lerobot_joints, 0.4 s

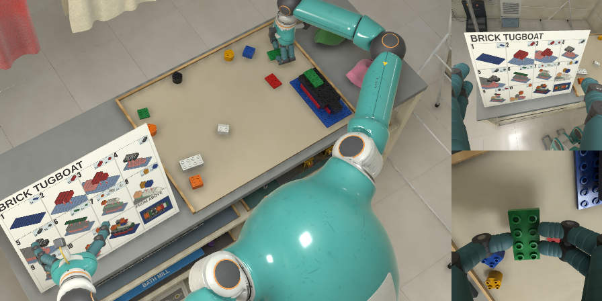R joints 90 89 -65 87 98 -86 -139, 529 -443 63, 1 1 -100, -93 37 0, 25, tips 0 -23 129, 12 19 130, -12 20 130. L joints 134 147 -66 118 -47 77 -96, 328 426 380, 72 -37 -58, -38 -92 11, 126, tips 0 75 145, 12 -74 147, -12 -74 147. Torso joints 398. Base. Camera -225 591 1720, 32 -36 -87, -68 -73 5
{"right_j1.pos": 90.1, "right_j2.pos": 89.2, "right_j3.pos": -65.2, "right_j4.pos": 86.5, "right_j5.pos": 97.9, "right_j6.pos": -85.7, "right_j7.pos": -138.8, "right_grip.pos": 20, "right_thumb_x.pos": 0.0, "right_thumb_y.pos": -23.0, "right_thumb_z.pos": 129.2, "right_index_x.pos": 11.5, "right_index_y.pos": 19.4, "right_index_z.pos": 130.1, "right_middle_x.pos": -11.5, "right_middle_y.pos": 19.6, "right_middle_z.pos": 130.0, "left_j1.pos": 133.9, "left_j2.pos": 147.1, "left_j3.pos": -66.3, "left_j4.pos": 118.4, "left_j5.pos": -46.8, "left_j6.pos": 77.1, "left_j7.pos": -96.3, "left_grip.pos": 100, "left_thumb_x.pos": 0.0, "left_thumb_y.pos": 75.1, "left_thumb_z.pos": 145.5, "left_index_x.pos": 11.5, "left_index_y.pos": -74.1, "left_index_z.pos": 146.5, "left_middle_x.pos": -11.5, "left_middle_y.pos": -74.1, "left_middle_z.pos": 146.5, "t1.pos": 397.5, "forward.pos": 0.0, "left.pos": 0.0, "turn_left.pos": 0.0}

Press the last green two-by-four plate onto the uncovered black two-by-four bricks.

{"right_j1.pos": 89.4, "right_j2.pos": 102.9, "right_j3.pos": -66.5, "right_j4.pos": 103.0, "right_j5.pos": 102.9, "right_j6.pos": -82.3, "right_j7.pos": -104.9, "right_grip.pos": 8, "right_thumb_x.pos": 0.0, "right_thumb_y.pos": -16.0, "right_thumb_z.pos": 126.4, "right_index_x.pos": 11.5, "right_index_y.pos": 13.3, "right_index_z.pos": 128.5, "right_middle_x.pos": -11.5, "right_middle_y.pos": 14.6, "right_middle_z.pos": 129.0, "left_j1.pos": 133.9, "left_j2.pos": 147.0, "left_j3.pos": -65.8, "left_j4.pos": 118.1, "left_j5.pos": -46.7, "left_j6.pos": 77.4, "left_j7.pos": -96.2, "left_grip.pos": 100, "left_thumb_x.pos": 0.0, "left_thumb_y.pos": 75.1, "left_thumb_z.pos": 145.4, "left_index_x.pos": 11.5, "left_index_y.pos": -74.1, "left_index_z.pos": 146.5, "left_middle_x.pos": -11.5, "left_middle_y.pos": -74.1, "left_middle_z.pos": 146.5, "t1.pos": 395.4, "forward.pos": 0.1, "left.pos": -0.1, "turn_left.pos": 0.0}
